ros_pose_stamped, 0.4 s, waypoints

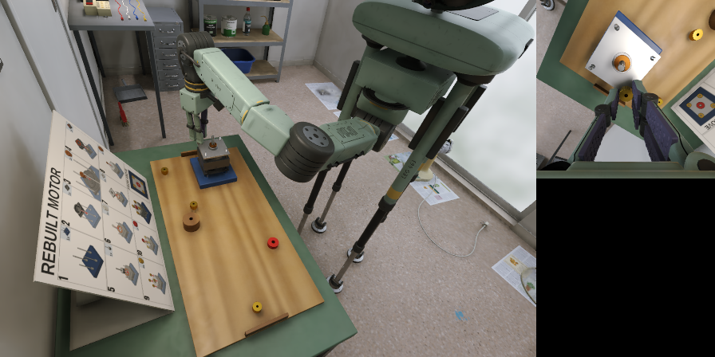R 577 -357 144, 0 0 -100, 96 26 0, 19. Base. Camera 975 207 646, -58 -42 -69, -68 72 14
pose: {position: {x: 0.5775, y: -0.3565, z: 0.1442}, orientation: {x: -0.607, y: -0.795, z: -0.001, w: 0.002}}
gripper: {position: 0.0186}
base: {forward: 0.0000, left: 0.0000, turn_left: 0.000}

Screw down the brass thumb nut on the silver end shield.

pose: {position: {x: 0.5788, y: -0.3563, z: 0.1448}, orientation: {x: -0.466, y: -0.885, z: -0.002, w: 0.000}}
gripper: {position: 0.0337}
base: {forward: -0.0002, left: -0.0001, turn_left: 0.000}
